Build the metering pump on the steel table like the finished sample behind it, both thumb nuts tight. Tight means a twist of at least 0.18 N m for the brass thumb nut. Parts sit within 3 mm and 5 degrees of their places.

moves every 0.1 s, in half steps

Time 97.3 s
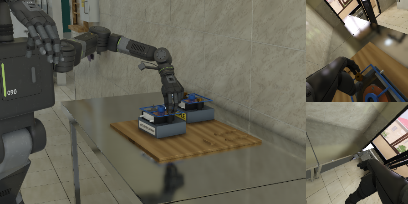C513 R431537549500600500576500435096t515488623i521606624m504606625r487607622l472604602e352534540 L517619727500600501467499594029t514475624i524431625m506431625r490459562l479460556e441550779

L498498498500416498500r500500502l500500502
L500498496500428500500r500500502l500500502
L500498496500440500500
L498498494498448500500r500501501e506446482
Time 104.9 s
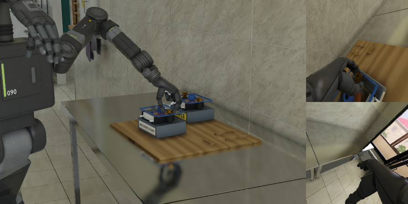C513 R431537549500600500576500435096t515488623i521606624m504606625r487607622l472604602e352534540 L516619727499600500400499494029t515475624i524431625m506431625r490460566l479461559e441532774

L502496496500394500500
L502498494500384500500
L502500494502380500500
L500500496502410502500
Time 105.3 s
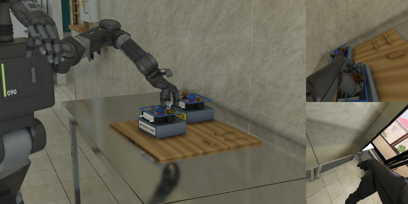C513 R431537549500600500576500435096t515488623i521606624m504606625r487607622l472604602e352534540 L516619727500600499433500426029t515475624i524431625m506431625r490460566l479461559e455544772

L496500498502458502500
L496498500
hold
hold
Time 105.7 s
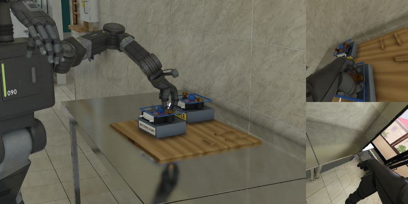C513 R431537549500600500576500435096t515488623i521606624m504606625r487607622l472604602e352534540 L516619727500600500440500420029t515475624i524431625m506431625r490460566l479461559e459548770

hold
Li500501500
Lt500497500i500504500m500504500
L498498498500504500500
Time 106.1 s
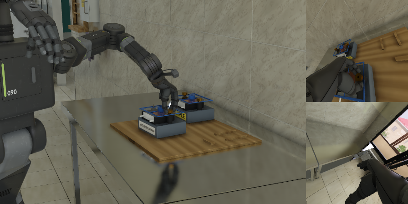C513 R431537549500600500576500435096t515488623i521606624m504606625r487607622l472604602e352534540 L516619727499600500440500420026t515474624i524433625m506433625r490460566l479461559e459548770

L498498498500514500500i500505500m500504500
L498498498500524500500t500498501m500503500
L498498498500552500500t500498501m500499500
L498498498500588500500t500498499i500502499m500502499
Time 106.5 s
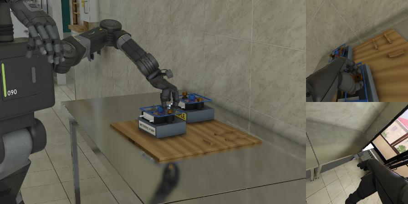C513 R431537549500600500576500435096t515488623i521606624m504606625r487607622l472604602e352534540 L516619727499600500427499432021t515472625i524436625m506435625r490460566l479461559e456544771

L498498500500612500500t501489496i499506498m500506497r500500497l500500498e416436526
L496498502500618500500t501482493i499509497m500510496
L496496500498600500500t501479493i498512496m500510496r500500497l501500497
L498496500498572500500t501476491i498515495m499511495r500500497
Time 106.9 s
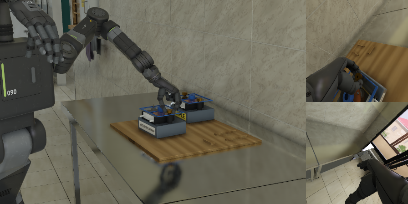C513 R431537549500600500576500435096t515488623i521606624m504606625r487607622l472604602e352534540 L516620727499600501400499506017t517468623i524436625m506437624r490460563l479461557e442532774

L500496498498550500500t501478492l501499497
L498496498500544498500t501480493i497513496m500511496r500500497
L498496500500542500500t500482494i497511497m501509497r500500497l500500498
L498496500500542500500t499490497i498507498m501505499l500500498e520450466
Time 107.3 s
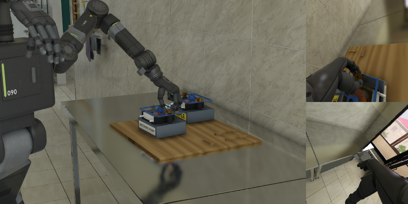C513 R431537549500600500576500435096t515488623i521606624m504606625r487607622l472604602e352534540 L516619727499600501407499537016t517468623i524437625m506436624r491460560l479460554e442525771

L500496500500536500500t499492497i499507498r499499497l500500498
L502496500500530498500l500499498
L500496500500530498500t498494498i499506498m500504498e480552534
L500496500500532500500t498493498r500499498l500499499
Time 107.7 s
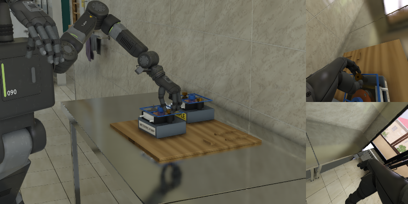C513 R431537548500600500576500435096t515488623i521606624m504606625r487607622l472604602e352534540 L516619727500600501416499554017t517469623i524437625m506437625r490459557l479460552e441526772

L498496500500530500500t498490497i498507498m500504498l500499499
L498496500500530500500t499488497m500506498r500499499
L498496498500530500500t499486496i498509497r500498499
L500496498502536500500i498510497m500507497
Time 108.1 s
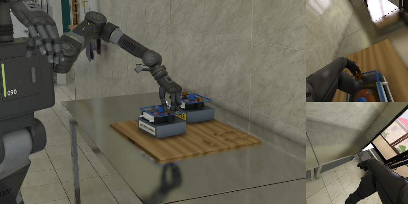C513 R431537549500600500576500435096t515488623i521606624m504606625r487607622l472604602e352534540 L516619727500600500431500572017t516468623i524437625m505437625r490457556l478459551e439537777

L500498500502558500500t498490497i498508497m501505498
L500498500500582500500t498494498i499506498m501504498
L502498498500602500500
L502498498500614500500t499492498i499507498m500505498
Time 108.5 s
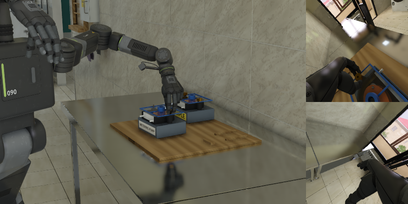C513 R431537549500600500576500435096t515488623i521606624m504606625r487607622l472604602e352534540 L517619727500600500482500598017t516469623i524437625m506437624r490457556l478459551e444549778

L502496498500618500500t499489497i498508498m500506498
L500496498502622500500t499486496i498510497m500507497
L500498498502620500500
L500498496502622500500t499488496i498509497
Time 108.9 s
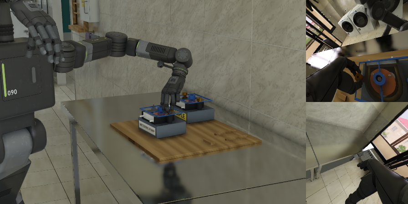C513 R431537549500600500576500435096t515488623i521606624m504606625r487607622l472604602e352534540 L517619727501600500560500580017t515469623i524437625m506437624r490457556l478459551e461556769

L500498496502620500500t499489497
L500498496502620500500t499490497i498508497m500506498
L500496496502592500500m500505498
L500496498502546500500t499490497
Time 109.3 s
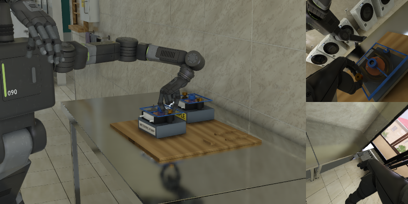C513 R431537549500600500576500435096t515488623i521606624m504606625r487607622l472604602e352534540 L517619727501600499597500525017t516469623i524437625m506437624r490457556l478459551e473561759

Lt499491497
L498496498502502500500
hold
Lt499489497m500506498
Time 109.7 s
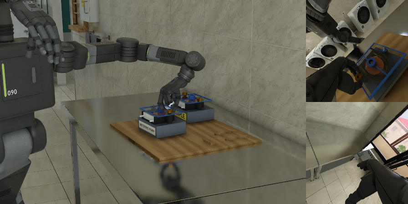C513 R431537549500600500576500435096t515488623i521606624m504606625r487607622l472604602e352534540 L517619727500600500598500519017t516469623i524437625m506437624r490457556l478459551e474561759

L500496498500496500500t499492498i499506498m500505498
L500496498500484500500t500498500i500502500m500501500
L498496498500464500500t500501500i500499500m500499500
L498498498500428498500t500502500m500499500
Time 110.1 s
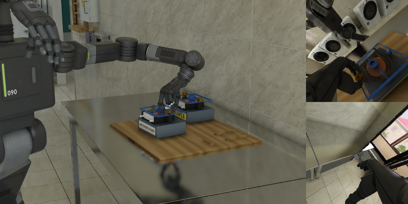C513 R431537549500600500576500435096t515488623i521606624m504606625r487607622l472604602e352534540 L517619727500600500595500530019t515470624i525436625m506436625r490457556l478459551e473561760

L498498500500398498500t500502500i499498500m500498500
L498498502500382500500t500502500i500498500m500497500
L496496502500380500500t500502500
L496498502500380500500t500501500
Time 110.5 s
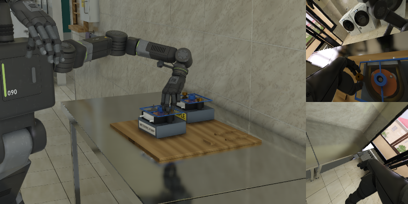C513 R431537549500600500576500435096t515488623i521606624m504606625r487607622l472604602e352534540 L517619727501600501549499587024t515473624i524433625m506433625r490457556l478459551e462555769

L496498502500378500500t500501500i500499500m500499500r500501502l500501501e410460550
L496498500500380500500t500502500i499498500m500498500r500502504l500501503
L496498498498382498500r500504505l500501503
L496498500500394498500t500502501r500502506l501501506
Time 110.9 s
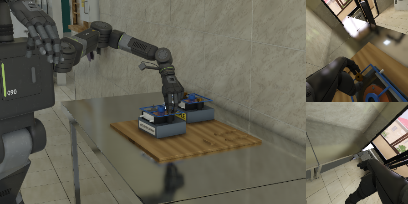C513 R431537549500600500576500435096t515488623i521606624m504606625r487607622l472604602e352534540 L517619727500600501469499595028t515474624i524431625m506432625r490459559l478460553e445547777

L496498500500404498500r500500504l500500504
L498498498500420498500r500500502l500500503
L498498496498442498500r500500502l500500502
L498498494500462500500r500500502
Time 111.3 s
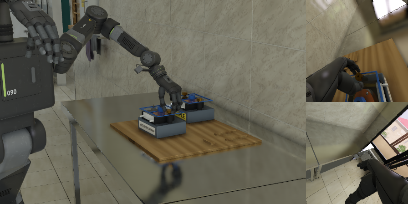C513 R431537549500600500576500435096t515488623i521606624m504606625r487607622l472604602e352534540 L516619728500600501421500562029t515476625i524431625m506431625r490460564l478460558e440531774

L500498496500472500500r500500502e514450472
L500498498500472500500r500500502e520448466
L502496502500470498500l501501501e532430444
L494498496498474502500e526446454
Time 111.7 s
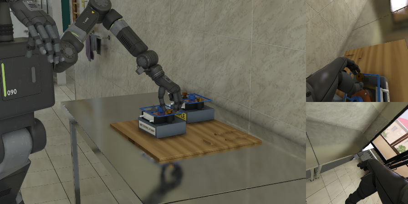C513 R431537549500600500576500435096t515488623i521606624m504606625r487607622l472604602e352533540 L517619728500600501411500545029t515475625i524431625m506431625r490460566l479461559e445519766

L494500492498474502500
L498498494500472500500
L502498500500456498500
L500498500500434500500
